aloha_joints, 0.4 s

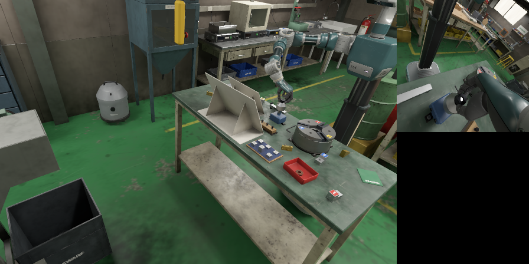R joints 88 48 -107 88 -52 75 81, 469 -158 970, -2 0 -100, -61 79 1, 20, tips 12 29 124, 24 63 126, 6 64 125, -10 43 56, -22 42 51. Torso joints 782. Base. Camera 1586 723 1618, -42 -70 -58, -88 47 6
[1.527, 0.842, -1.860, 1.527, -0.903, 1.309, 1.408, 0.21, 0.012, 0.029, 0.124, 0.024, 0.063, 0.126, 0.006, 0.064, 0.125, -0.010, 0.043, 0.056, -0.022, 0.042, 0.051, 0.782, 0.000, 0.000, 0.000]

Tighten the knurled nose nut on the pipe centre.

[1.526, 0.830, -1.859, 1.518, -0.911, 1.335, 1.370, 0.24, 0.013, 0.027, 0.125, 0.024, 0.064, 0.126, 0.006, 0.066, 0.126, -0.011, 0.042, 0.056, -0.021, 0.041, 0.051, 0.782, 0.000, 0.000, 0.000]
